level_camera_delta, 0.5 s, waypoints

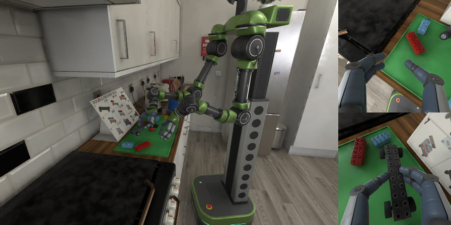R -176 470 994, -50 76 -41, -75 -15 64, 23, tips 0 -19 143, 12 19 145, -12 23 146. L -40 437 811, -56 78 -26, -32 9 94, 42, tips 0 31 145, 12 -29 147, -12 -29 147. Base. Camera 1460, 0 35 94, 100 0 0

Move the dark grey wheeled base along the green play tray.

R529516486501547502485t500524490i500480492m500475491 L500500500500500500501t500500500i500500500m500500500 B500500500
